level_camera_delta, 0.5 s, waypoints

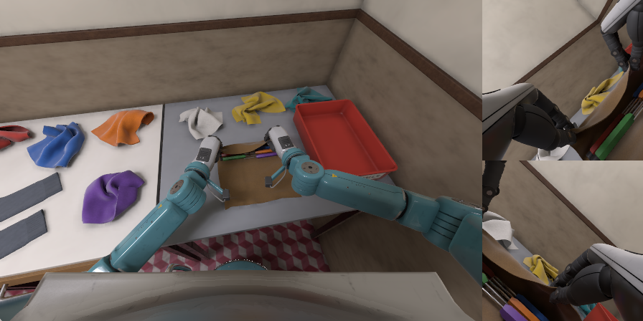R 95 496 400, -15 80 58, -20 -60 77, 0, tips 15 41 126, 23 52 126, 4 49 126. L -75 493 364, 11 77 62, -13 63 -76, 0, tips 15 -39 125, 21 -52 126, 5 -49 126. Base. Head 0 57. Camera 555, 0 84 54, 100 0 0

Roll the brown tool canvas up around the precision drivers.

R504516478516502503500t502518494i497488495m501495498 L504518476513494499500t501486495i499511496m500505498 B500500500
